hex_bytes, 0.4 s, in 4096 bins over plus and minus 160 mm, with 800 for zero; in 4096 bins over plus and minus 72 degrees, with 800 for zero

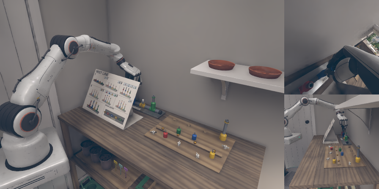R -56 488 1202, 0 100 0, 99 0 -13, 7, tips 21 50 177, 33 78 178, 9 79 178, -15 61 79, -31 60 72. Base. Camera 639, 1 41 91, 100 -2 0

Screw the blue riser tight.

7F37F87FF80A80144ADCF8007AB7FE7FF85F7FF7FF8587FD8057F38177F77FA814800800800
